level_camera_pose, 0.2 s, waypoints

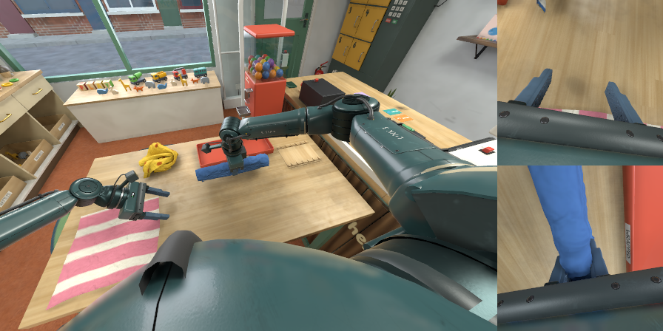R -58 493 422, -4 99 14, -30 -14 94, 22. L -289 518 282, 67 71 21, 29 0 -96, 80. Base. Head -20 48. Camera 1360, 0 74 67, 100 0 0
R486623355496599514470486594022 L428630320567571521529500404080 B500500500 E500500

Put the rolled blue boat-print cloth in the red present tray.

R488622361495598518470481594017
